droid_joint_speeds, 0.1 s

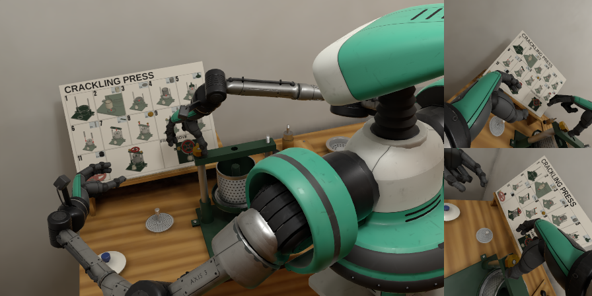R joints 81 3 -72 72 46 -75 44, 571 125 260, 0 0 -100, 93 36 0, 92, tips 12 -10 122, 24 96 125, 6 96 126, -10 40 66, -21 39 60. L joints 26 46 -8 69 125 -54 3, 589 330 251, 16 -98 -14, -99 -17 0, 53, tips 14 -13 125, 23 -80 126, 6 -81 126, -10 -40 66, -21 -39 60. Torso joints 310. Base. Camera -428 589 977, 72 -41 -56, -54 -84 -7

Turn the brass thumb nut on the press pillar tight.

[0.05, -0.24, 0.01, -0.40, 0.01, 0.11, -0.12, 0.19, 0.002, 0.035, 0.009, 0.000, 0.000, 0.000, 0.000, 0.000, 0.000, 0.000, 0.000, 0.000, 0.000, 0.000, 0.000, 0.01, 0.00, 0.00, -0.02, 0.00, -0.01, -0.01, 0.45, 0.000, 0.000, 0.000, 0.000, 0.000, 0.000, 0.000, 0.000, 0.000, 0.000, 0.000, 0.000, 0.000, 0.000, 0.000, 0.000, 0.000, 0.000, 0.00]
